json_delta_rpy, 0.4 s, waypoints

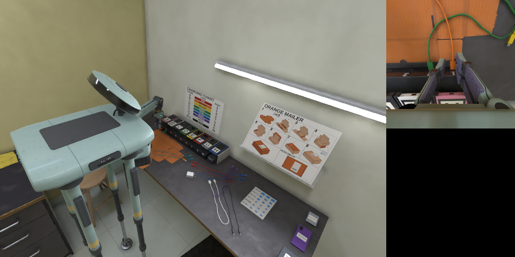R 707 462 833, 0 0 -100, 3 100 0, 23. Base. Camera -204 -777 1808, 63 56 -55, 70 -71 8

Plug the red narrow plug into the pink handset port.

{"arm": {"position": {"x": -17.4, "y": -78.5, "z": 2.5}, "rotation": {"roll": -0.2, "pitch": 0.0, "yaw": -21.6}, "grip": 0.13}}
